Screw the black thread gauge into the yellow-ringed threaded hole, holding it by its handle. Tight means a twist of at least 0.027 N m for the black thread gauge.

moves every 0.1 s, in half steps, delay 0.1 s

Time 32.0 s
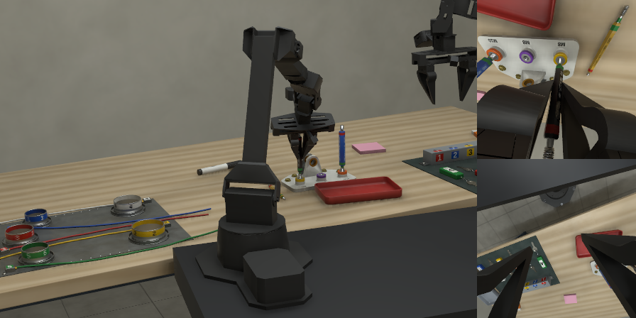C516 R608593678502600500403502475066 L528634722502592539401507491011

L509466519515592489500
L509466517515596489500
L511466517515604489500
L511466515515612491500
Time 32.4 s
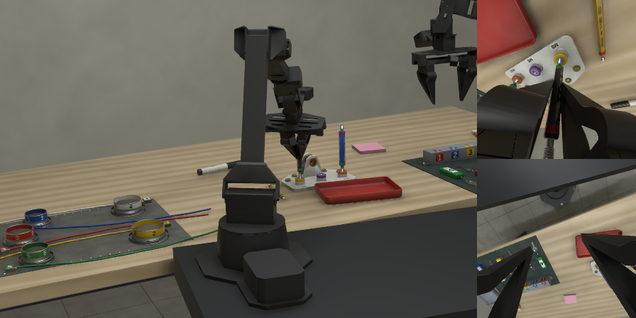C516 R608593678502600500403502475066 L530633722527590535412508546011

L509464513515614491500
L507466512513590491500
L505470512510560493519
L503472512508530495500
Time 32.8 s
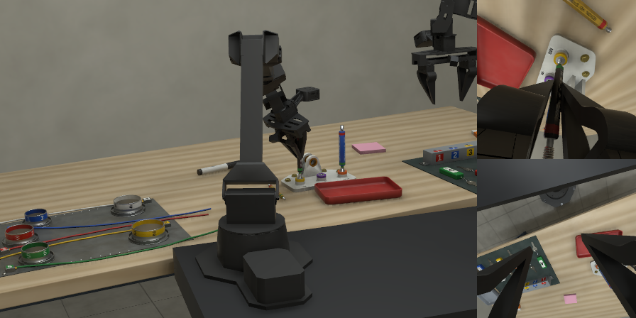C516 R608593678502600500403502475066 L531632722544588519449507586011

hold
L501476512
L499476512506494498500
L499470512504458498500
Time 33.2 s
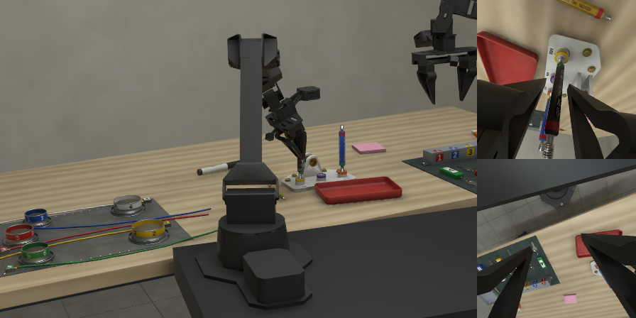C516 R608593678502600500403502475066 L531631722548587513461507592030

L499464510502418500500
L500460504500390502500
L504458502502384502500
L504466502502390502500
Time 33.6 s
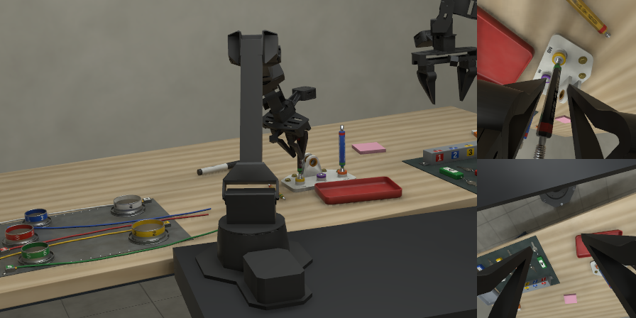C516 R608593678502600500403502475066 L530631723537588529425511565030

L498476502502398504500
L494486506500404506500
L492494505498408508500
L494492506498406508500
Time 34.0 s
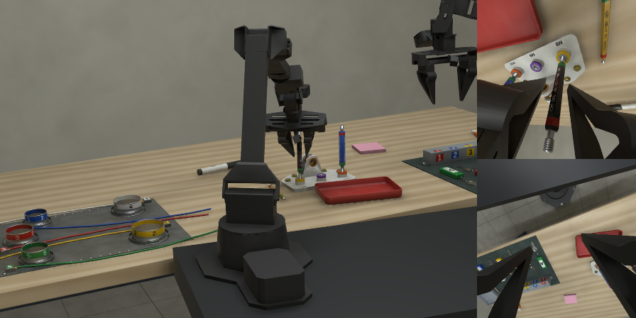C516 R608593678502600500403502475066 L529633722517590539402512515030

L496492504496400508500
L500486506498392508500
L502482504498390508471
L504478506500412506500
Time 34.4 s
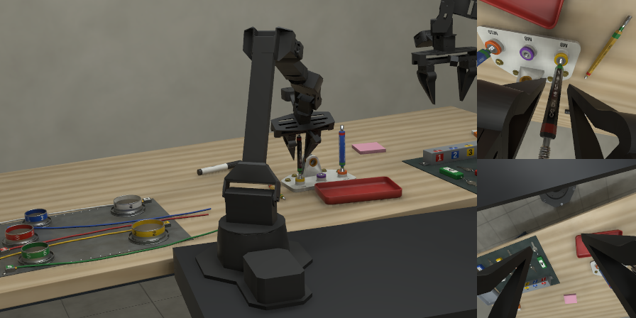C516 R608593678502600500403502475066 L528635721488593535413508451030

L504478506502442504500
hold
L503478510504488500500
hold
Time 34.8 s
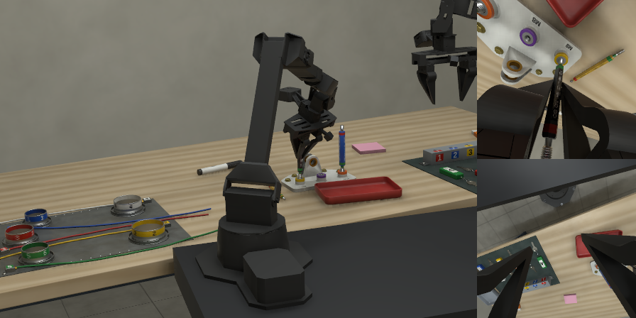C516 R608593678502600500403502475066 L528635720475593527434504425012

hold
hold
hold
L501466512510540497500
L499456516514580495500
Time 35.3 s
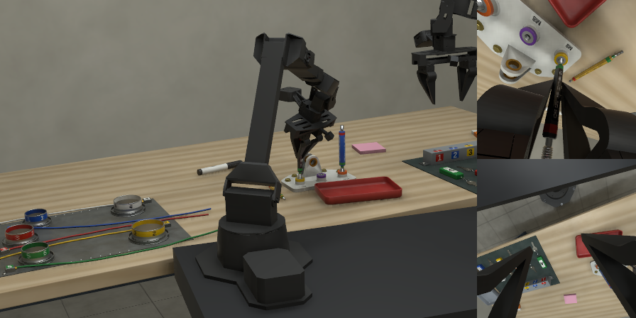C516 R608593678502600500403502475066 L528635720475593526434503425012

L501452516518610493500
L503450518523614491500
L505450516523606491500
L505450516523600491500
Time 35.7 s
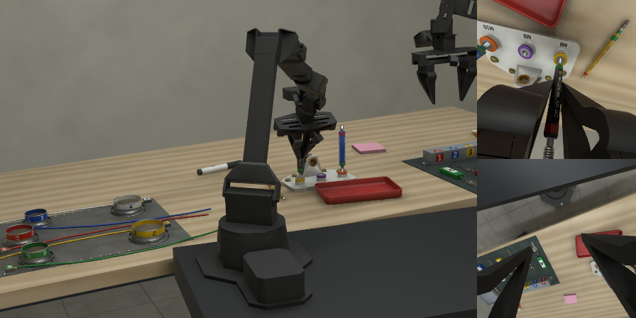C516 R608593678502600500403502475066 L528635721496593538403506476012

L507460516519594491500
L509468519515592491500
L511468517515596491500
L511468517515604491500
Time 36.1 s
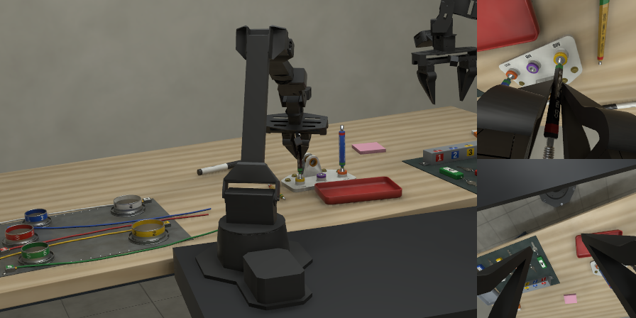C516 R608593678502600500403502475066 L529634722520590537406508532012

L511466515515612489500
L511466513515614489500
L507468512513592491500
L505470512510560493518
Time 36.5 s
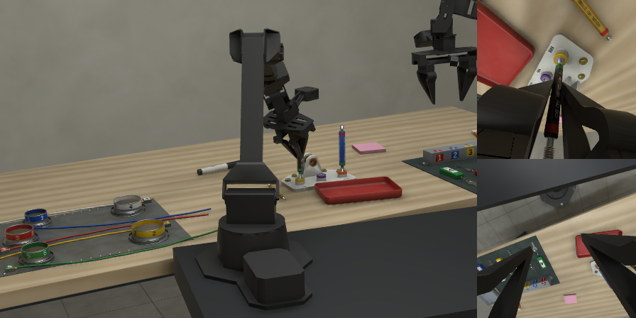C516 R608593678502600500403502475066 L530632722541588524438508578011

L503474512508530495500
hold
hold
L499476514506494498500
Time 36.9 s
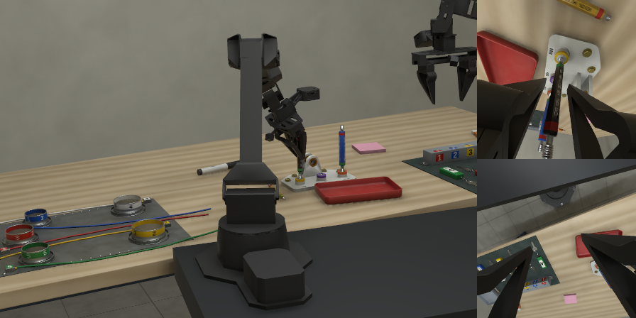C516 R608593678502600500403502475066 L531632722548586513461508592029

L497470514504458500500
L497464512502418500500
L498460506500390502500
L504458502502384502500
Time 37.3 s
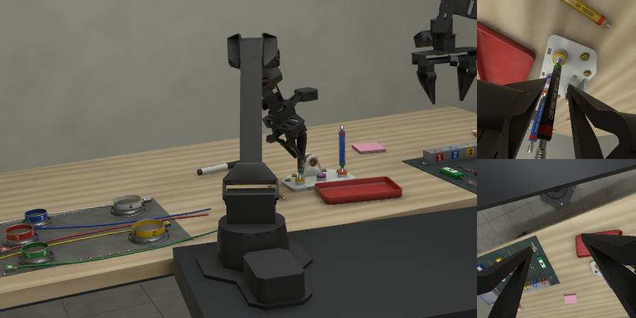C516 R608593678502600500403502475066 L530632723543587523437511577029

L504466500502390504500
L498474502502398504500
L496484504500406506500
L494492506498408506500
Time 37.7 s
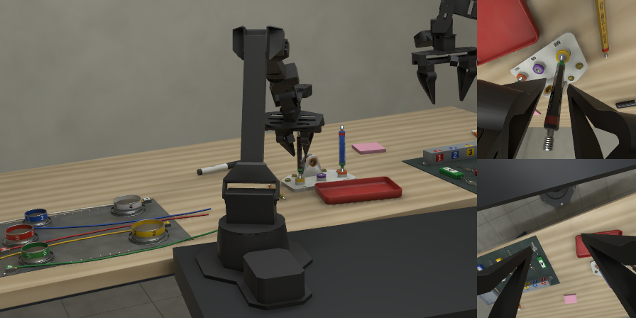C516 R608593678502600500403502475066 L530632722520590539403512523029

L496492506498404508500
L498492504496400508500
L500486504496392508500
L502482504498390508471
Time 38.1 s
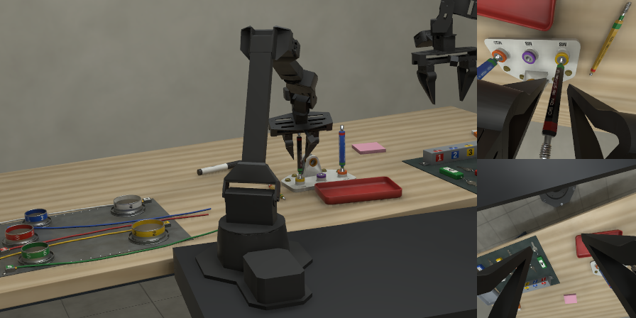C516 R608593678502600500403502475066 L528634722498592539404510473029

L502478504499412508500
L502478506502442506500
hold
L505478510504488500500
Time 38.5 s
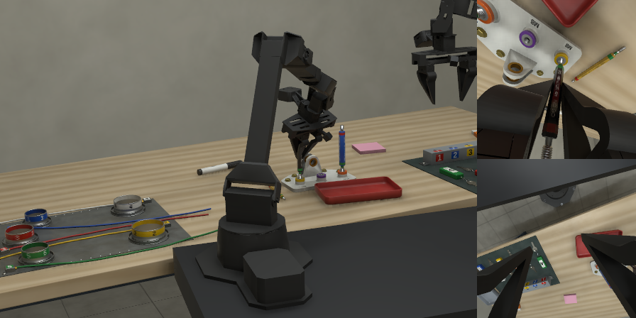C516 R608593678502600500403502475066 L528635721476593528431504428012

hold
hold
hold
hold
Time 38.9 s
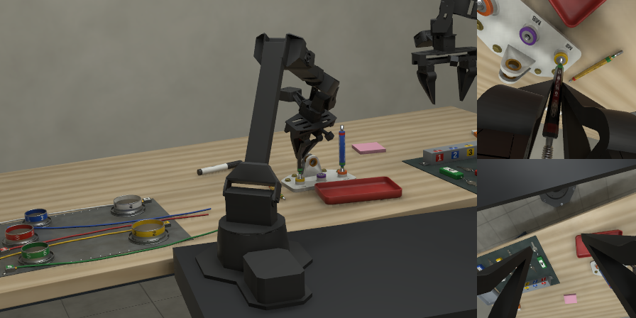C516 R608593678502600500403502475066 L528635720474593526435503424012

L501466512510540497500
L501454514516582493500
L501450516521610491500
L503450516523614491500
L505448516523606491500
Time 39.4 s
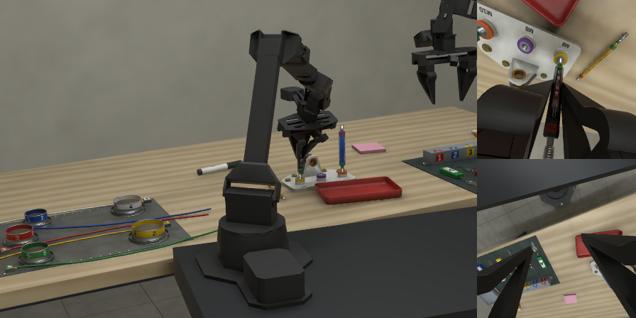C516 R608593678502600500403502475066 L528635721490593536409505460012

L507450516521600491500
L509458517519594491500
L511466519515592491500
L511468517515596491500
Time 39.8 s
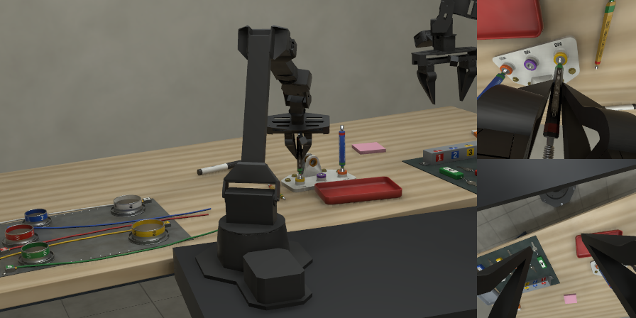C516 R608593678502600500403502475066 L529634722515591539402508519012

L511466517515604491500
L511466515515614489500
L509466515515614489500
L507470512513590491500
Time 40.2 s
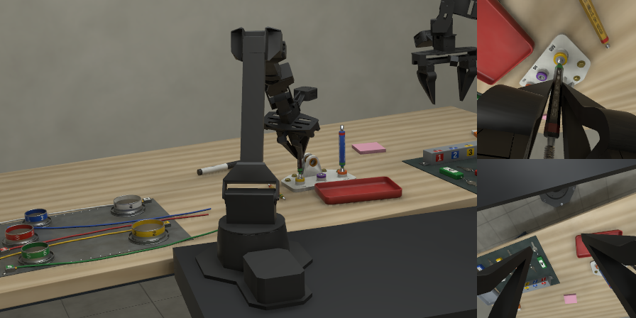C516 R608593678502600500403502475066 L530633722538589526432508573012

L505472512510558493518
L503474512508530495500
hold
hold
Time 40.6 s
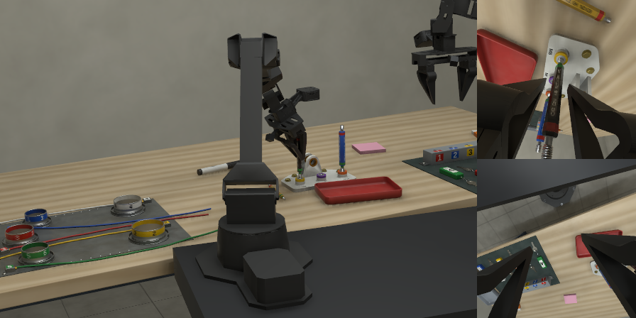C516 R608593678502600500403502475066 L531632722548587514460508591030

L499476512506494498500
L497470512504458500500
L497464512502418500500
L498460508502390502500
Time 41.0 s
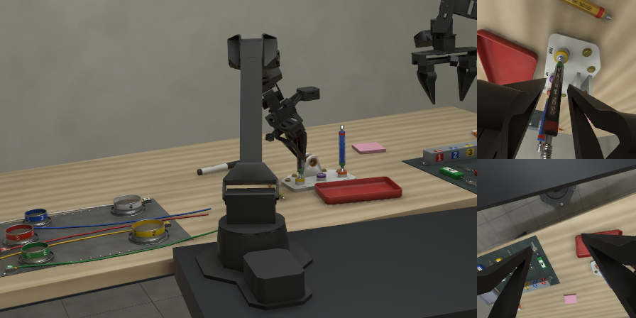C516 R608593678502600500403502475066 L530633723546587517451510586030

L502458504502384502500
L502466502502390502500
L498474502502398504500
L494484504500404506500
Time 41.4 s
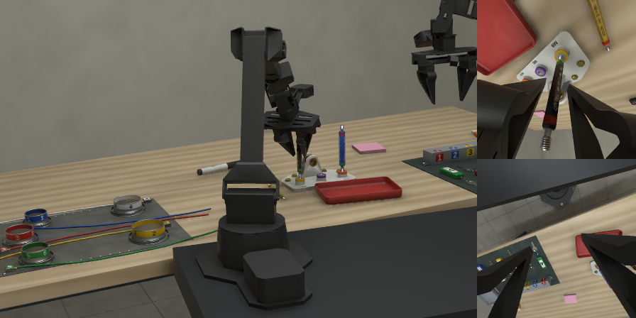C516 R608593678502600500403502475066 L530632723529589535411512544030

L496494506498408508500
L496492506498406508500
L496490504496400508500
L498486506496392508500
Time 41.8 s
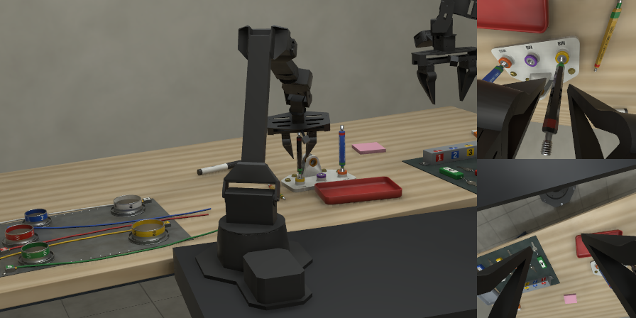C516 R608593678502600500403502475066 L528634722501592539402510480030

L500480506498390506470
L502478506500412506500
L504478506502444504500
L503478508504472502500
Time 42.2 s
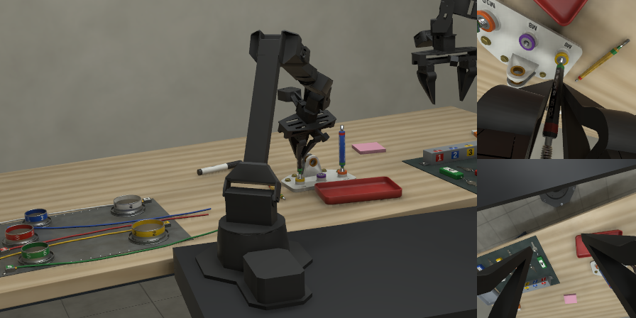C516 R608593678502600500403502475066 L527635721478593529429505430011

hold
hold
hold
hold
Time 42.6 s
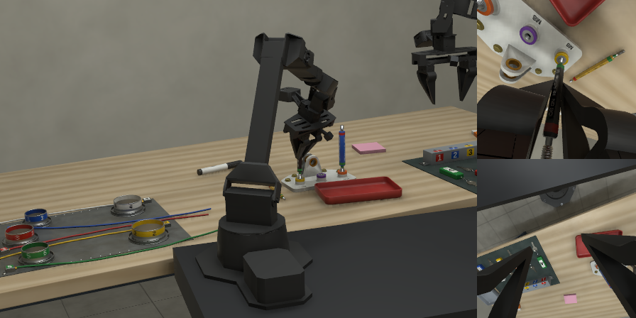C516 R608593678502600500403502475066 L527635721475593527434504425011

L503466512510540499500
L501456514514580497500
L503452516518610493500
L505450516521614491500
L507448514523606491500
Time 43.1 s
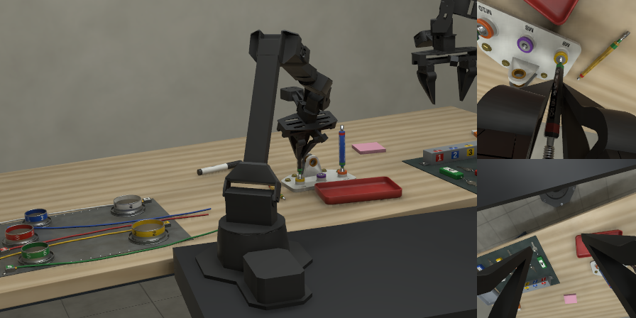C516 R608593678502600500403502475066 L528635722490593536408505460011

L507450514521598491500
L509458515519594491500
L511466515515592491500
L511466515515596491500
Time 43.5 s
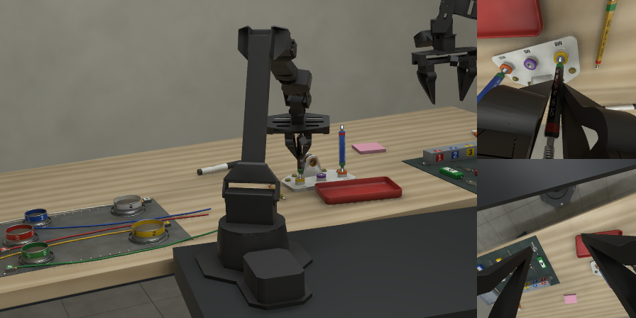C516 R608593678502600500403502475066 L529634722515591539402508519011

L509466515515604491500
L509466513515614491500
L507466510515614491500
L505468510513590491500
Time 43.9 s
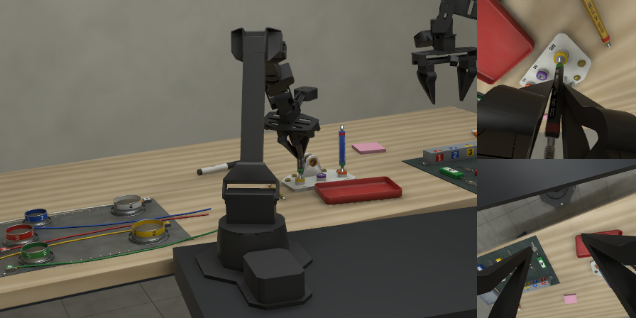C516 R608593678502600500403502475066 L531633723538588527432507573011

L503470510510560493519
hold
L499474512506512496500
hold
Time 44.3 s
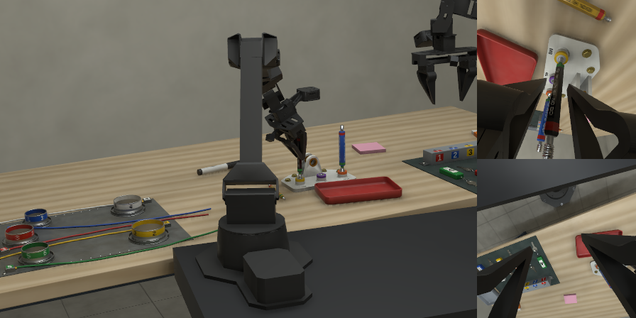C516 R608593678502600500403502475066 L531632722548587514460507591030

L499478512506494498500
L497472512504458500500
L497466510502418500500
L498460504500390502500
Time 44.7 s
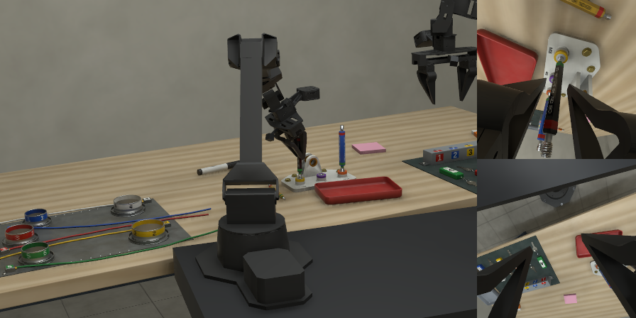C516 R608593678502600500403502475066 L530633723546587517450509586030

L504458502502384502500
L504466502502390502500
L498474502502398504500
L494484504500406506500
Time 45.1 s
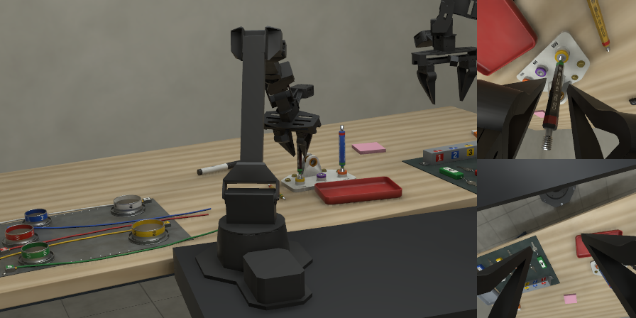C516 R608593678502600500403502475066 L530632723529589535411512544030

L494492506498408506500
L494492506498406506500
L496490504496400508500
L498486504496392508500
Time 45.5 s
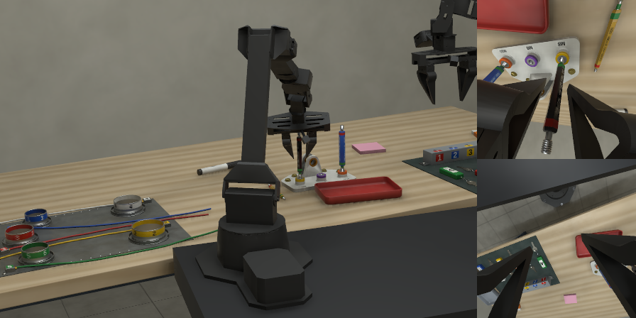C516 R608593678502600500403502475066 L528634722505591540401511488030

L502480504496390508471
L504478506500412506500
L502478506502442506500
hold
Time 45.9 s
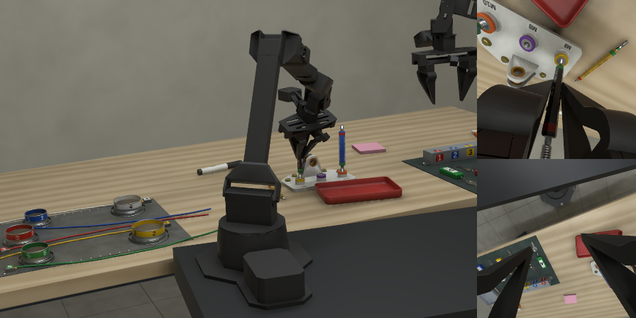C516 R608593678502600500403502475066 L528635721478593529429505430012

hold
hold
L501466512510538497500
L499456514514578495500
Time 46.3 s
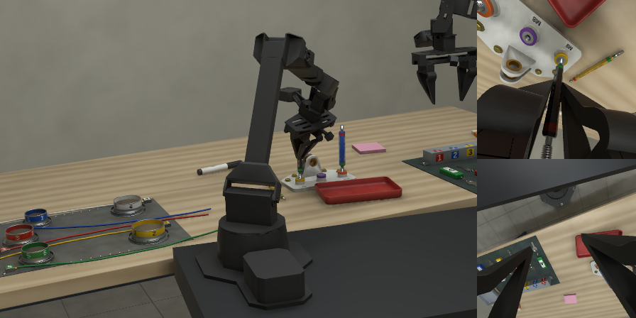C516 R608593678502600500403502475066 L528635720475593527434504425012

L501452516518608493500
L503452516521614491500
L505450516521606491500
L505450516521600491500
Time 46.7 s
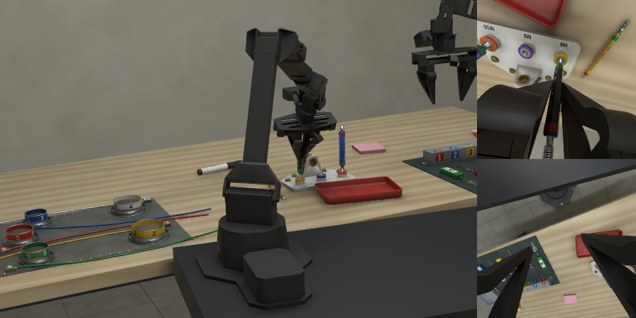C516 R608593678502600500403502475066 L528635721496592538403506476012

L509460519519594491500
L509468519517592491500
L511468519517596491500
L511468519517604491500
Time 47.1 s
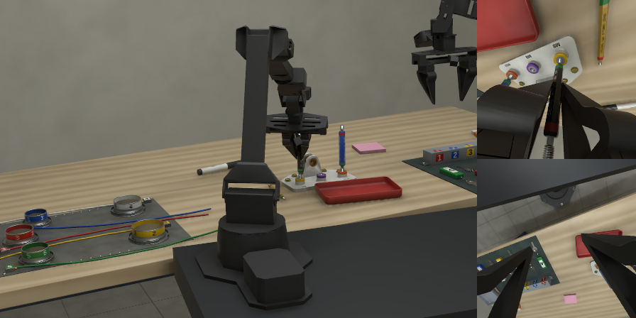C516 R608593678502600500403502475066 L529634722521590537406508533012

L511466517515612491500
L511466515515614491500
L509468513513590491500
L507470512510560493518
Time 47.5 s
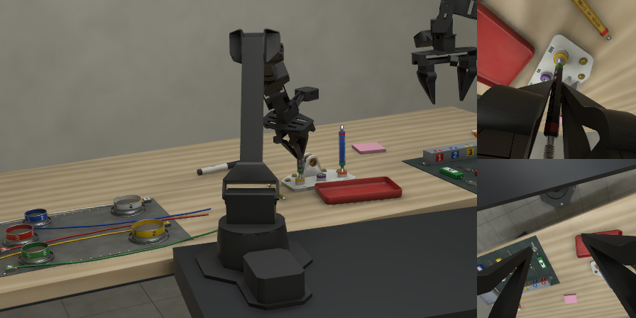C516 R608593678502600500403502475066 L530632722540588524438508578012

L505472512508530495500
hold
hold
hold
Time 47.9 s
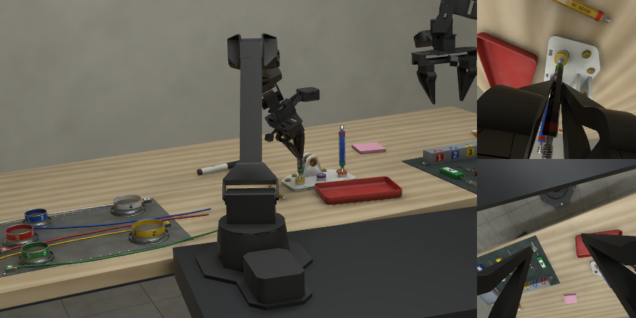C516 R608593678502600500403502475066 L531632722548587513461508592012

hold
hold
hold
L501474512506494498500
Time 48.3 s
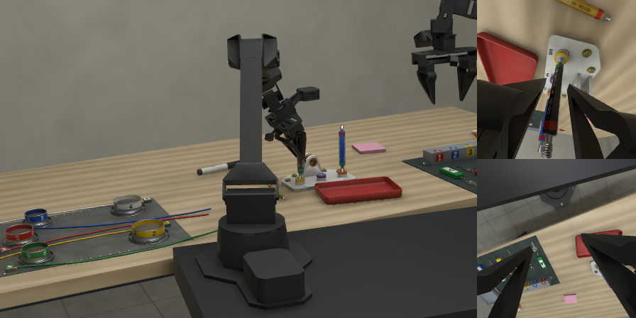C516 R608593678502600500403502475066 L531632722548587513461508592030

L501468512504458498500
L501462510502418500500
L502460506502390502500
L504460504502384502500
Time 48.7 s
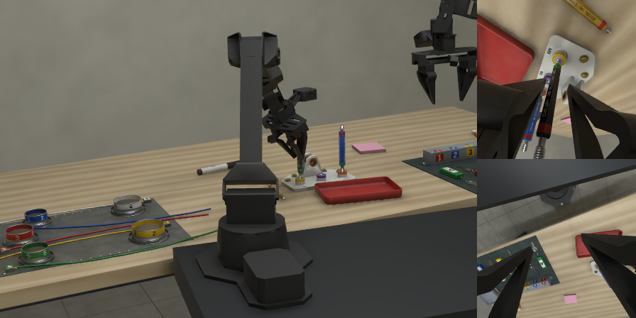C516 R608593678502600500403502475066 L530632723543588523437511577030

L504468502502392502500
L498476502502398504500
L494484504500404506500
L494492506498408508500
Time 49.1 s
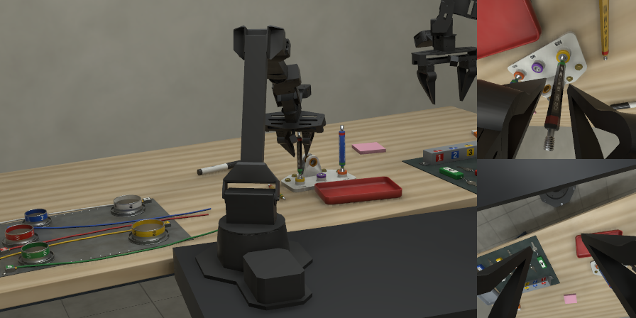C516 R608593678502600500403502475066 L530633723520590539403512523030

L496490504498406508500
L496490504496400508500
L498486506496392508500
L500482504498390506470
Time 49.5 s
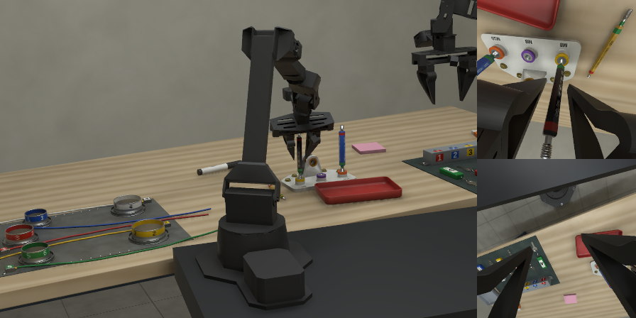C516 R608593678502600500403502475066 L528635721492593536410508458030

L502480506500412506500
L502478506502442504500
L503478508
hold
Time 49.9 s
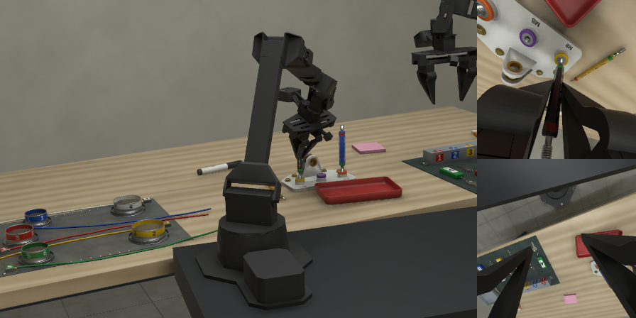C516 R608593678502600500403502475066 L528635721476593527433504426012

hold
L501466512510538499500
L499456516514580497500
L501452516518608493500
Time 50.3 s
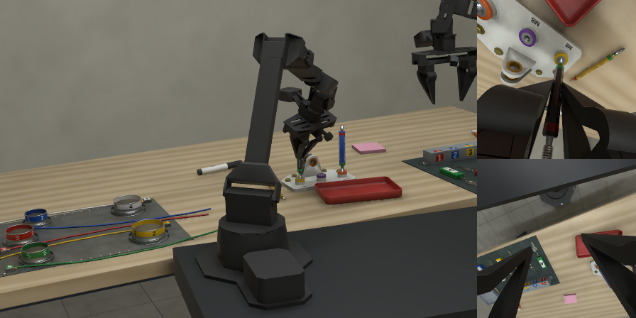C516 R608593678502600500403502475066 L528635721480593530422503438012

L503450516521614491500
L505450516523606491500
L505450516523600491500
L507458516519594491500
